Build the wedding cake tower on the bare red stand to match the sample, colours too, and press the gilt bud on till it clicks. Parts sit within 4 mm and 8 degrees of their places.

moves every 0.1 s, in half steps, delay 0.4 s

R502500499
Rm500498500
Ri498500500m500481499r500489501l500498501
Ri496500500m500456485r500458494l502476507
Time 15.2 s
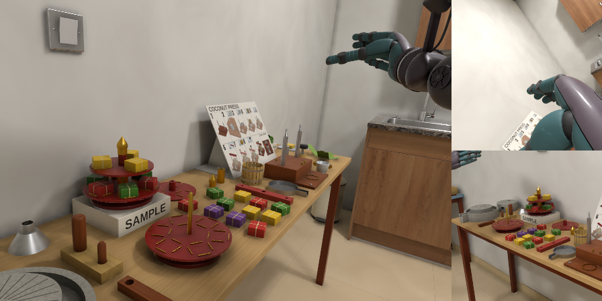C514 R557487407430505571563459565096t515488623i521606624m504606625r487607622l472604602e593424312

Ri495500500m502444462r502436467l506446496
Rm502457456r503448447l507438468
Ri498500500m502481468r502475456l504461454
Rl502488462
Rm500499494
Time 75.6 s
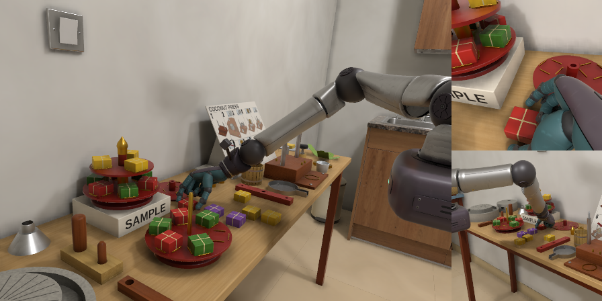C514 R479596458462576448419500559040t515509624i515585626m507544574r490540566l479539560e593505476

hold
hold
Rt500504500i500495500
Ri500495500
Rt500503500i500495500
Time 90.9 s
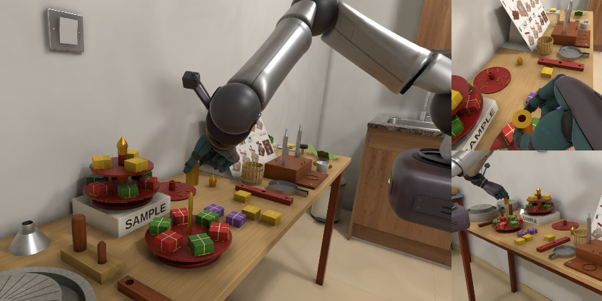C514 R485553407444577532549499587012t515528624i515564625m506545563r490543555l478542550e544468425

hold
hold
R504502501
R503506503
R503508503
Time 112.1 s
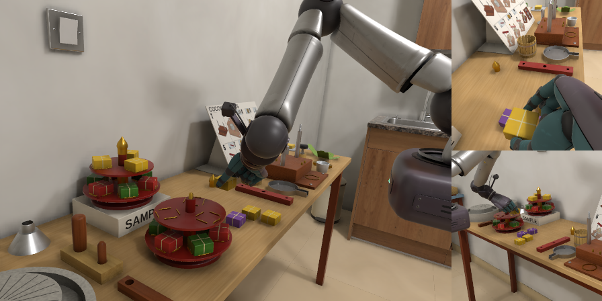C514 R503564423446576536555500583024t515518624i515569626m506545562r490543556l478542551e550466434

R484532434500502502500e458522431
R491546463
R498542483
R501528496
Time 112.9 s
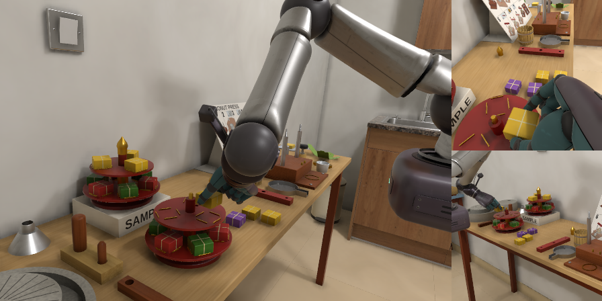C514 R496566400447576537557500582024t515518624i515569626m506545562r490543556l478542550e537472416

R504506501
R504512501
R504520501
R501524502500502500500
R501526502
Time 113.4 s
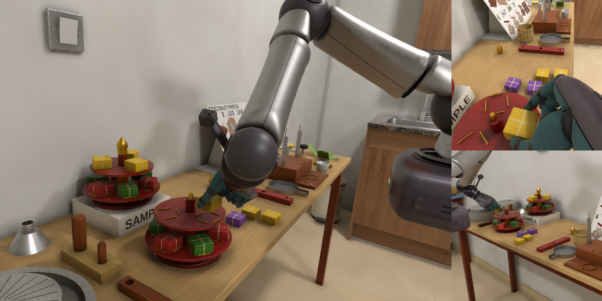C514 R496567400447576537557500582024t515518624i515569626m506545562r490543556l478542550e537472416

R504524501
R504520501
R504514501
hold
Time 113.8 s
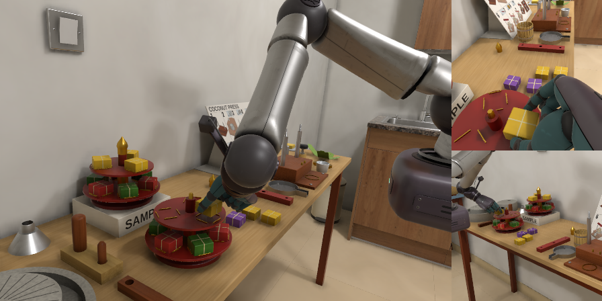C514 R496570400447576537557500582024t515518624i515569626m506545562r490543556l478542550e536475415

hold
hold
hold
Rt500506499i501494499
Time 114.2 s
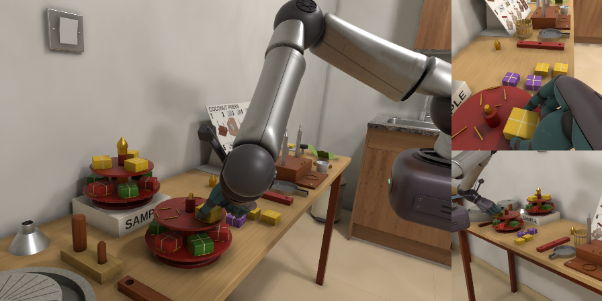C514 R496573400447576537558500582024t515518624i515569626m506545562r490543556l478542550e535476415

Rt499500500i500499500
R502496500t500498500i500502500
Rt500496500i500504500
R502494500t500490500i500513500m500499503r500499502l500499501
R502492500t500489500i500515500m500499506r500496504l501498505
R504480501t500495500i500510500r500499505l500499504
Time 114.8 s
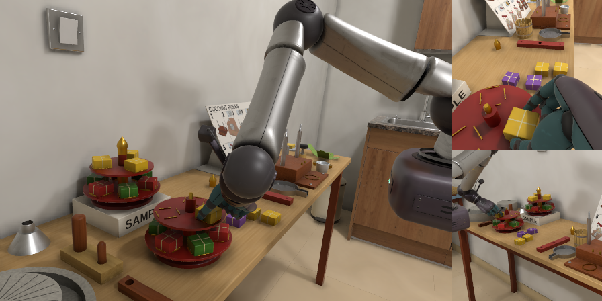C514 R496573400447576537558500582026t515517624i515570626m506545562r490543556l478542550e535477415

R505464503m500500506r500497505l501498504
R512448511496500493500t500502500m500500506r500500506l500499504
R524440527489500485500i500499500m500500505l501499504
R547454551487500480500l500501503
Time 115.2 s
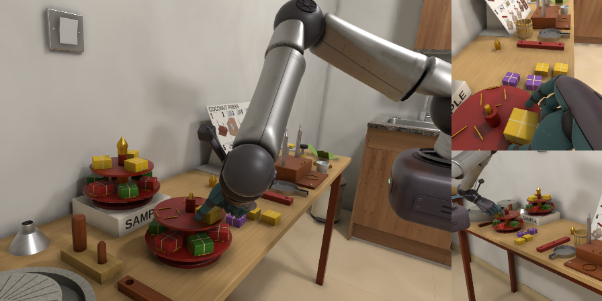C514 R496573400447576537558500582042t515507624i515584626m506544566r490541558l478540553e535476415

R571476576485500478500m500500502r500500502l501500502
R590500593487500480500e572460589
R598516601488500482500e574468589
R601526604487500484500e577476586
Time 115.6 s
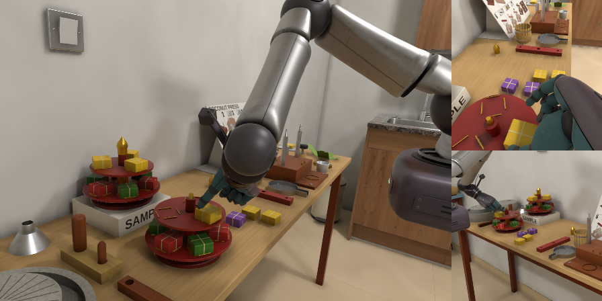C514 R499565403452581534557500582041t515509624i515584626m506544573r490541565l479539559e541469420

R603532605488500482500e577480579
R603534605488500482500e580482576
R602538602490500483500e579488572
R598546601488500482500
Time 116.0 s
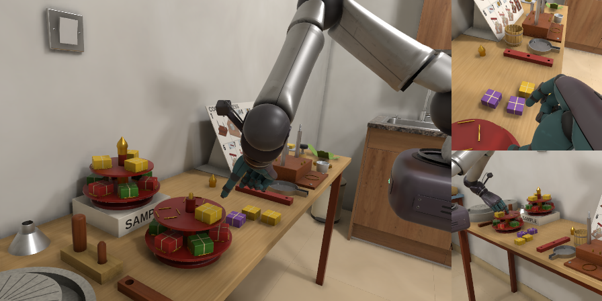C514 R511566415459587529557500582040t515509624i515584626m506544574r490540566l479539560e549464430

R593552596488500482500
R575562579485500480500
R556568557485500480500
R532570535486500482500
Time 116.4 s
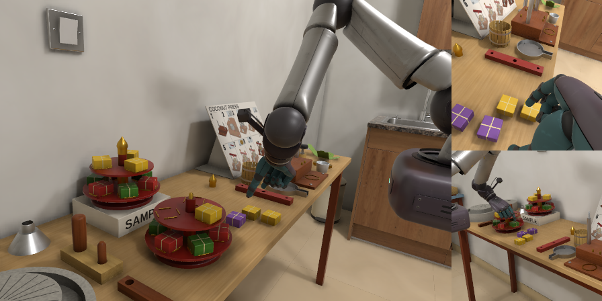C514 R528572433468592523557500582040t515509624i515584626m506544574r490540566l479539560e564461444

R516562517491500485500
R509544506
hold
hold
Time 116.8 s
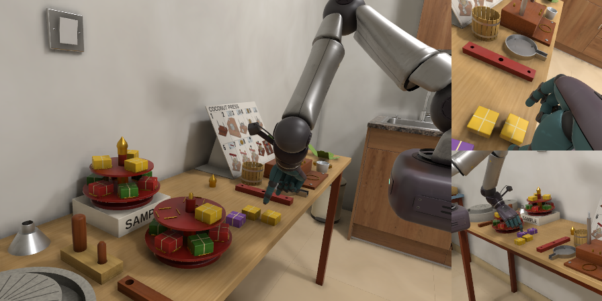C514 R538583444478596515557500582040t515509624i515584626m506544574r490540566l479539560e570464452

hold
hold
hold
R500506500
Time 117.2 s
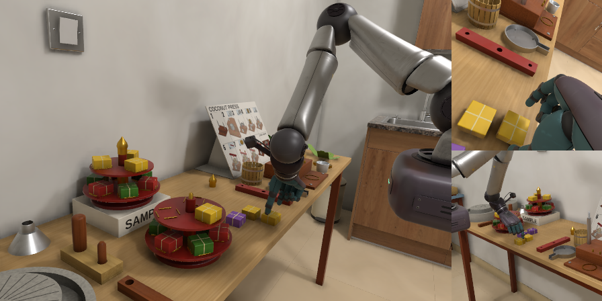C514 R539588444482597513557500582040t515509624i515584626m506544574r490540566l479539560e568469454

R498516500
R498528501
R498534501e486534513
R497534503
R500528502
R500518502
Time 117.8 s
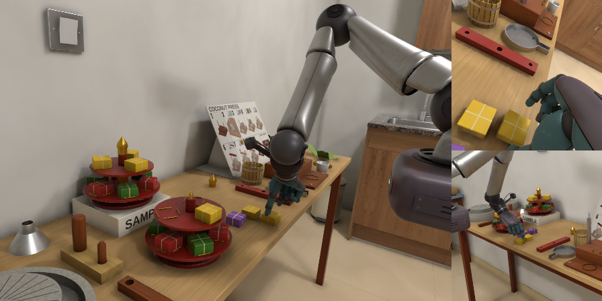C514 R539589444482597513557500582040t515509624i515584626m506544574r490540566l479539560e567469454

hold
hold
hold
hold
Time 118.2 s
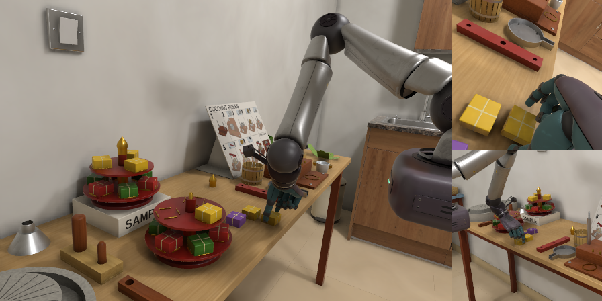C514 R538594445482597513557500582040t515509624i515584626m506544574r490540566l479539560e565474455

Rt500504500i500496500
hold
Rt500504500
Rt500504500i500495500
Rt500504500i500495500
Ri500494500
